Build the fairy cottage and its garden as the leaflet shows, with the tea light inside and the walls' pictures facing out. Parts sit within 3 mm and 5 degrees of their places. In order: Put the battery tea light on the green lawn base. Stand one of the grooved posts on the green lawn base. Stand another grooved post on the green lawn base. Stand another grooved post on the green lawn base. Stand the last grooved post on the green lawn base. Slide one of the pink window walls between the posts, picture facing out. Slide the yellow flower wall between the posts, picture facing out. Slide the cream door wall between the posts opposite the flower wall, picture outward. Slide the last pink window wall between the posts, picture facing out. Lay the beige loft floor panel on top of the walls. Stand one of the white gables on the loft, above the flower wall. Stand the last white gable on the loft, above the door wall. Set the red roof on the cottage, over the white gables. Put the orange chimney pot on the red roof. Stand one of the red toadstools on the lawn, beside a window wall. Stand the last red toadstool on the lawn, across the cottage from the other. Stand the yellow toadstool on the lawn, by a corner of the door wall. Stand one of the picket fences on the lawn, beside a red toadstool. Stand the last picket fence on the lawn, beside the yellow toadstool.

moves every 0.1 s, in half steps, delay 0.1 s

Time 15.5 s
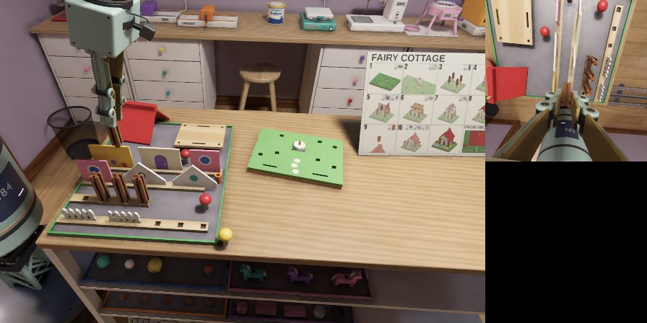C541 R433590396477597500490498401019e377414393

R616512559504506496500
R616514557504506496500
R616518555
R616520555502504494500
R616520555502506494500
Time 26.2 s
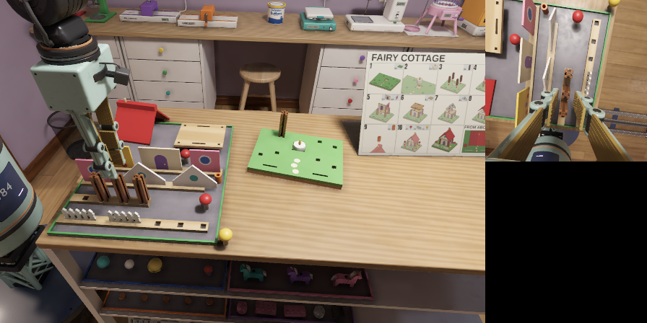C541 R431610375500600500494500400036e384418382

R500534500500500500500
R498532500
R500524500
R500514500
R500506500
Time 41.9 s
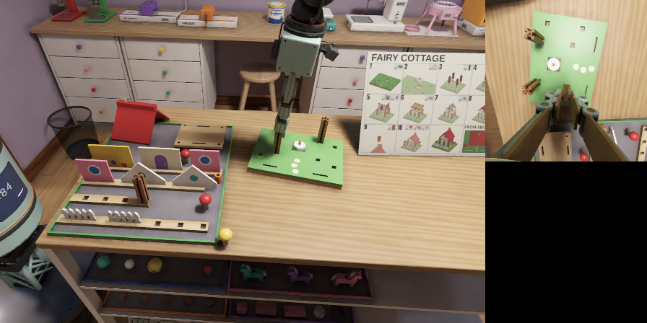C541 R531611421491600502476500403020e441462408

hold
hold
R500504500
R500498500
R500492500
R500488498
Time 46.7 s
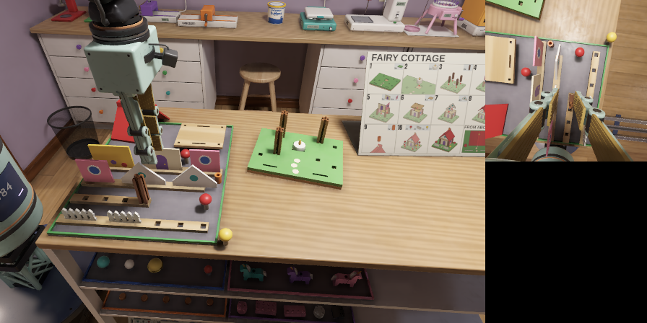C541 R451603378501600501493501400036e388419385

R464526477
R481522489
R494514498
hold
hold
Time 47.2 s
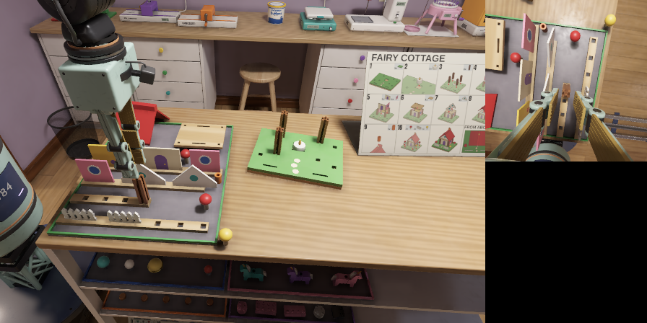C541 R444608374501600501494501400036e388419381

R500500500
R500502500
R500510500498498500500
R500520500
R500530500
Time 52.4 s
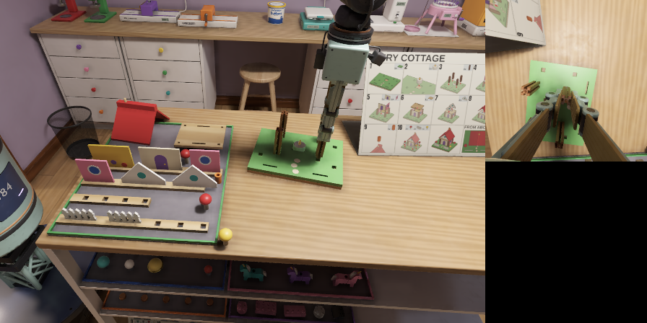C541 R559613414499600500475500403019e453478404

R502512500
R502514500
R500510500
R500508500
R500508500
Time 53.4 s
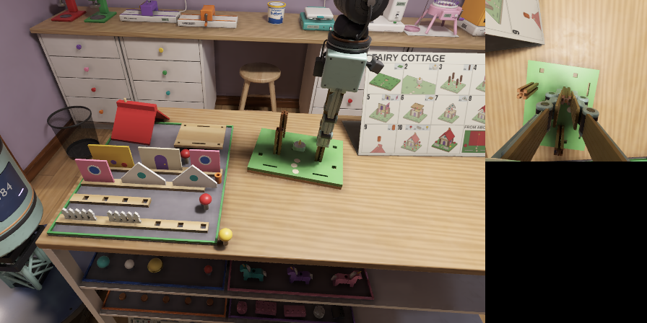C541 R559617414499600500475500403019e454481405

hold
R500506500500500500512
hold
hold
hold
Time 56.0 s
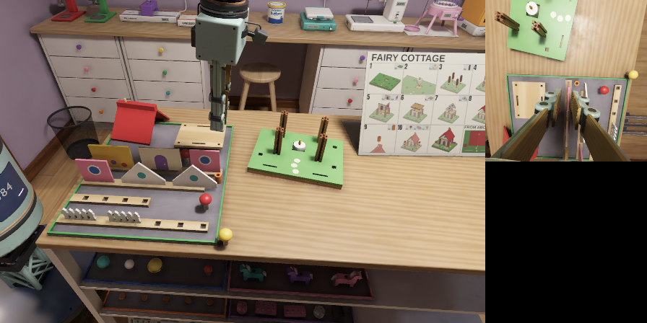C541 R486598403492600501485500401022e410433397

R373504479501494512500
R371506481501494512500
R373512481499496512500
R373512479499496512500
R375514479499494512500
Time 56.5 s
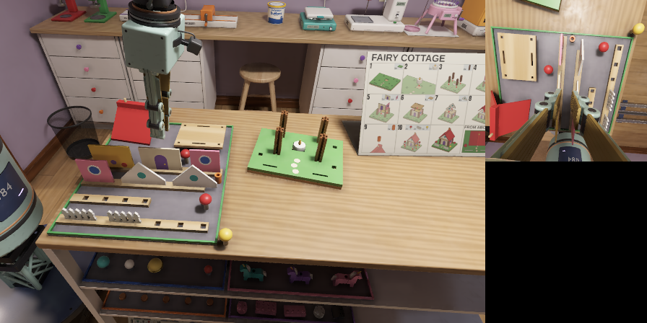C541 R451600397486599502489500401022e394423394

R375520479499494512500
R379524481499494512500
R389526482499496510500
R409528485499496508500
R429530489
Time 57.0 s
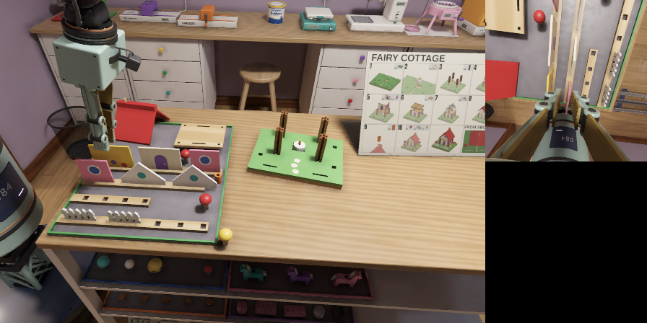C541 R419606392480598501493500400022e384417392

R456530493500498506500
R476524496
R492512499
R498504500
hold
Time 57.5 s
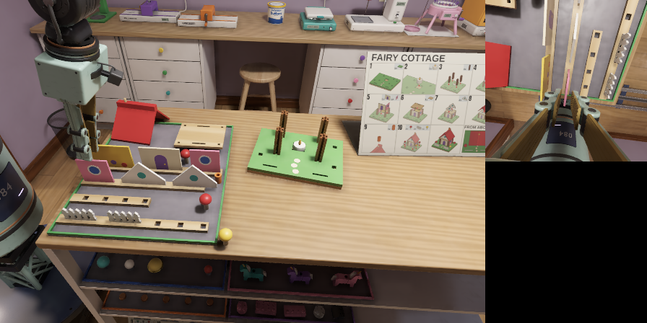C541 R411612391478598501495500400022e387419391

hold
R500510500
R500520500
R500528500500502502500
R500530500
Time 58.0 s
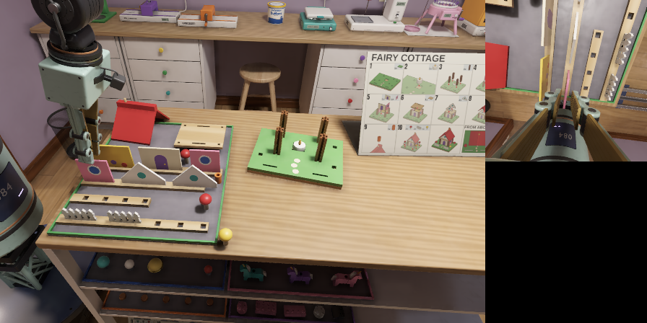C541 R411615391477597501494500400023e391421391

R502530500500500500500
R500526500
R498520500
R500514500
R500506500
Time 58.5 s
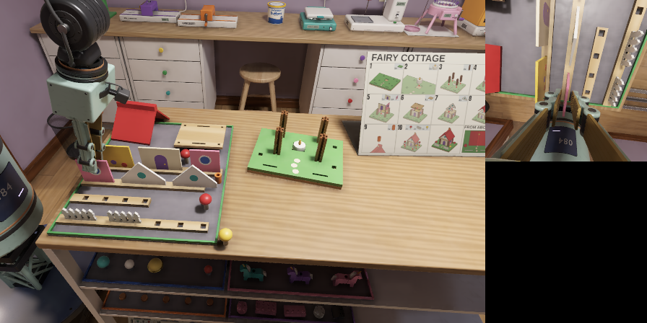C541 R411622391477597501494500400022e400426390

hold
hold
R500500500500500500478
hold
hold
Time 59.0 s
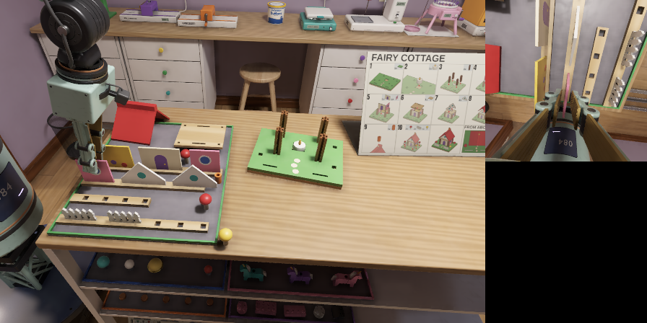C541 R411622391477597501494500400016e400426390

hold
hold
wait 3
R500488500
R500474500
R500464500
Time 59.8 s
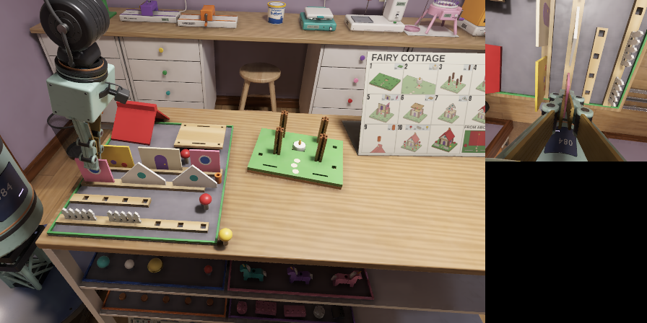C541 R411621391477597501494500400004e399425390

R502466500
R500478500
hold
hold
hold
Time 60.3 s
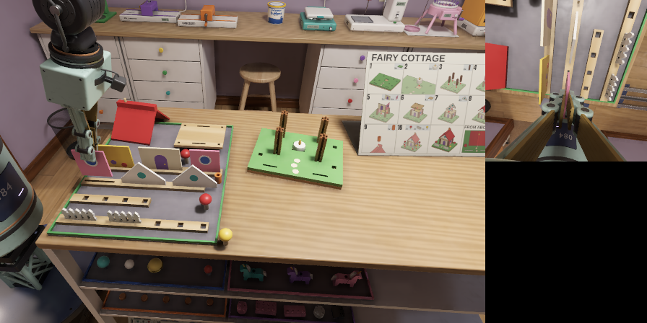C541 R411615391477597501494500400004e392421391

R506486502500502500500
R514468505500504500500
R529450510500512500500
R547440515500522500500
R569432523500534502500
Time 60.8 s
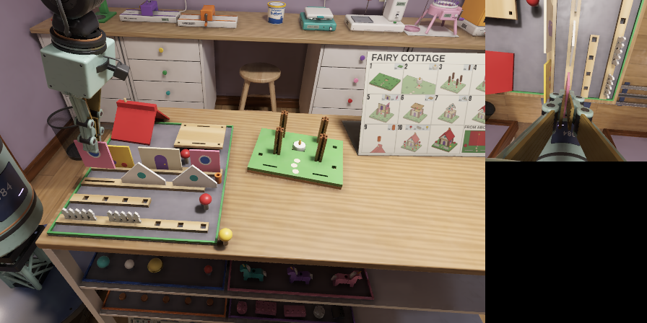C541 R416607392478597502487499401004e386418391

R586432528502542500500
R600442533502548500500
R608452534502548500500
R614460536504548498500
R614466536504548498500
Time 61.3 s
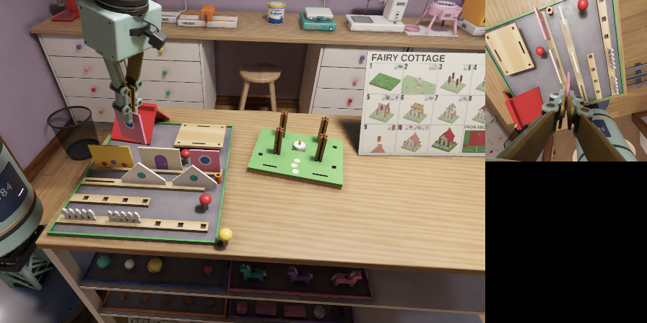C541 R441591400479597510449498414004e383417392

R614474538502550496500
R618480539502550496500
R618484539502548496500
R620488539502548494500
R617490541502550494500
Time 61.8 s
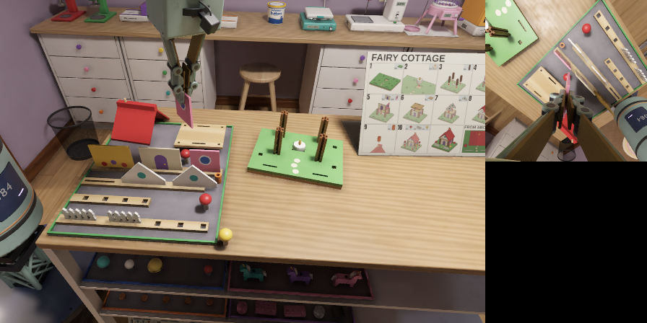C541 R471584410485597517417497444004e394423394

R617492541502550494500
R619496541502550494500
R619500541502550494500
R617502541502550494500
R617506541503548492500
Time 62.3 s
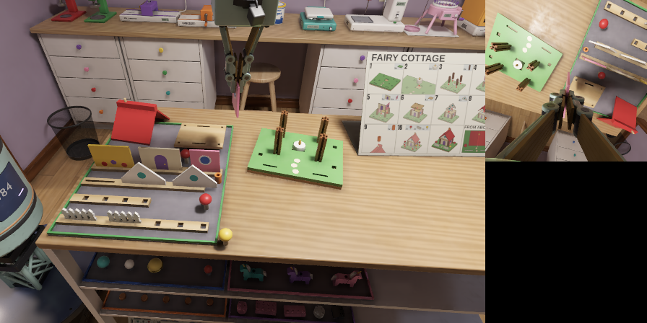C541 R503582421494597521401497487004e409432397

R614510538503546492500
R604514538500542494500
R584522532500532494500
R563530523503520492500
R537532513503510492500
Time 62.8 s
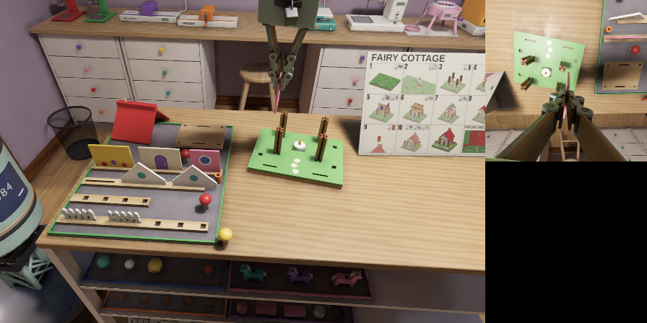C541 R529586430502598521403498522004e424444402

R516528505
hold
R500504500
R500500500
hold
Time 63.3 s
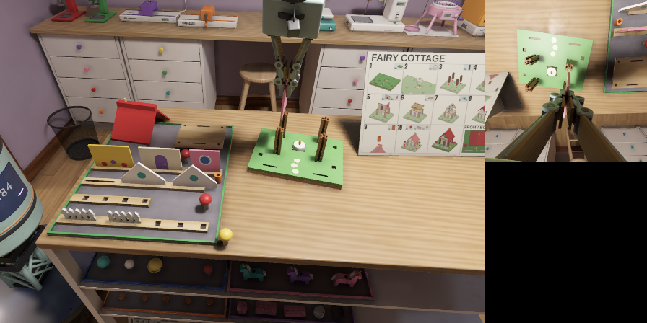C541 R532590431506597522403500525004e427447403

hold
hold
R500510498502500500500
R500522496506500498500
R500528494508502499500
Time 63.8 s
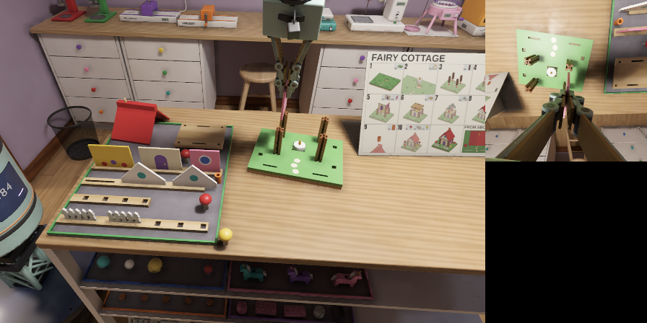C541 R532592431506597523403500525004e427447403

R498526494508502499500
R498520496
R498514498
R498508500
R500508498
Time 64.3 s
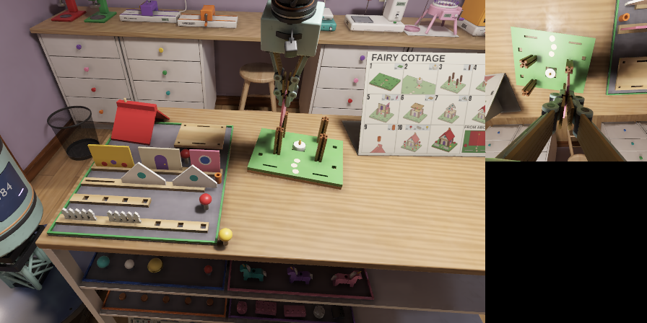C541 R532597430507596527403500525004e430449400

R500508500498500500500
R500512502496500502500
R502522506492500501500
R502534506490500501500
R502544504
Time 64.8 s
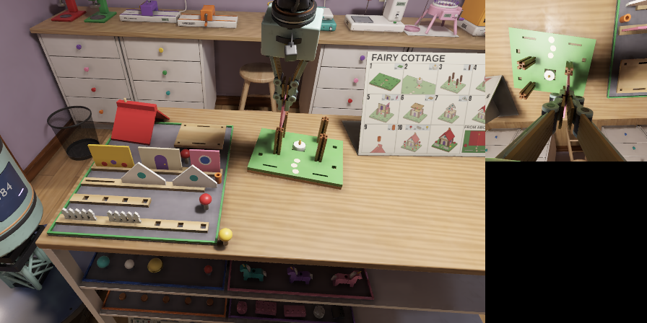C541 R532602431506597524403500525004e431451402

R502552502498500500500
R500556500
R498552500
R498540500
R500530500
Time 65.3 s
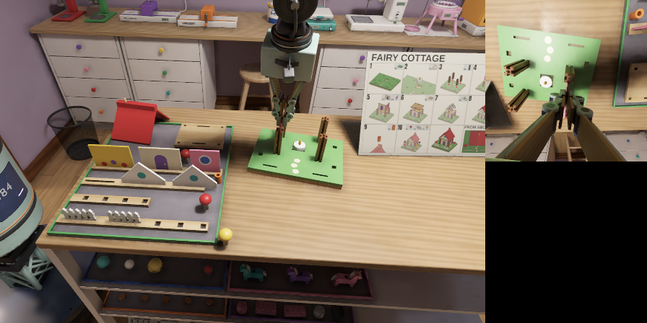C541 R532615431505597522403499525004e437457404

R500516500
R500508500
hold
R500504500
hold
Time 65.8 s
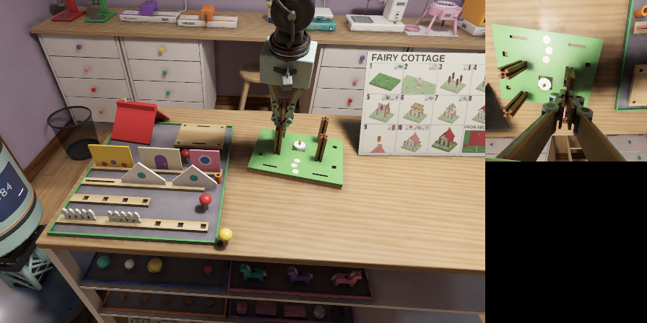C541 R532618431506597522403500525004e439459404

hold
R500504500498500500511
hold
hold
hold
hold
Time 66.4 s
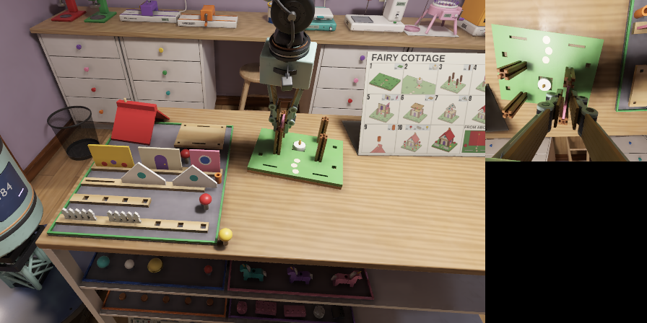C541 R532619431506597522403500525017e439459404

hold
hold
R500484500
R500466500
R498454500
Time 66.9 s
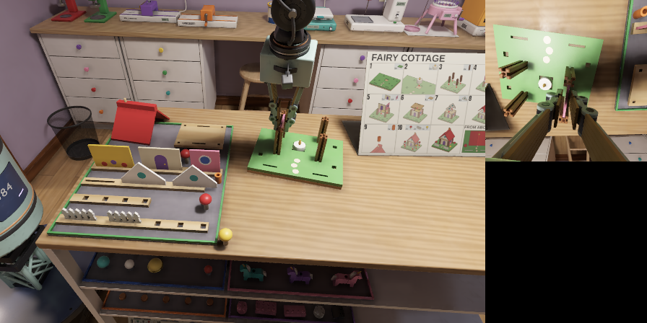C541 R532617431506598521403500525017e438459404

R496456500
R480464497500496502500
R459468491500488502500
R431472485500474500500
R407476479500462502505
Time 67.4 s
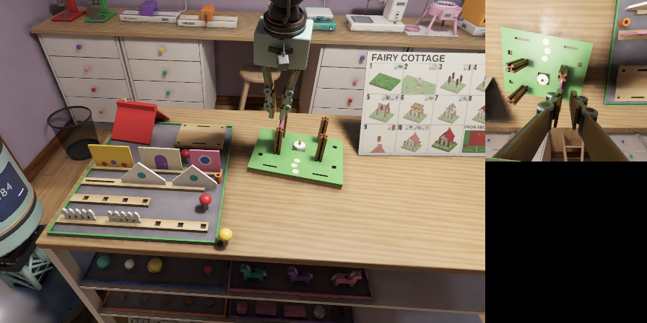C541 R526606430505598521402501519017e432451403

R389480476498452502500
R382484471498444504500
R378486471496442504500
R378492471496442506500
R376496473496442506500
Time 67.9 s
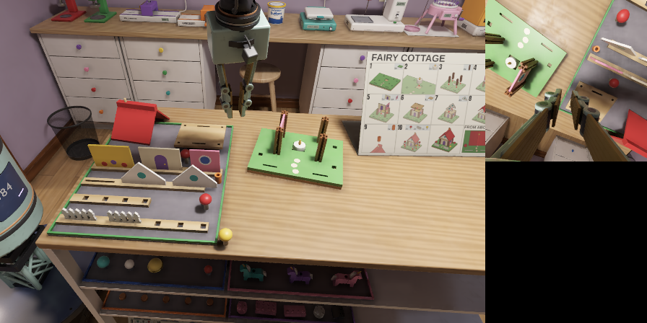C541 R495602423497598520404503472022e416437400

R378498471496442506500
R376500473496442506500
R376502473496442506500
R378506473496442504500
R378508471496442504500
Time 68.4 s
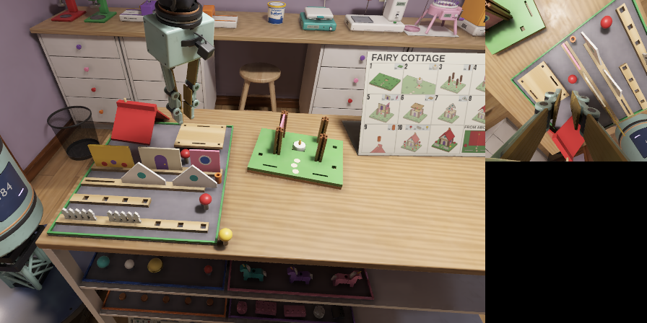C541 R462602416489599513432502427022e401426399

R378510471496442504500
R378514473496444504500
R384518474496446504500
R393522476496450504500
R409526479498462504500
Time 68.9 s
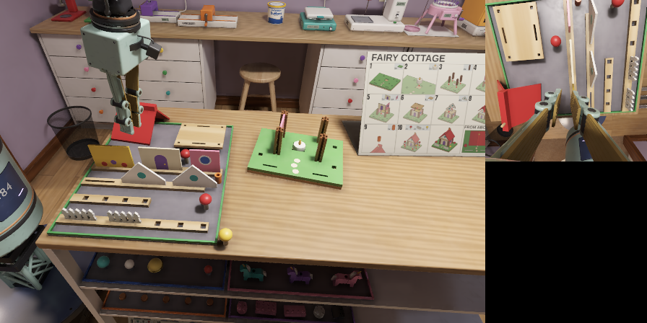C541 R430606408486599504477501403022e386419399

R429524485498474504500
R457524489498486504500
R478522496
R492514497
hold
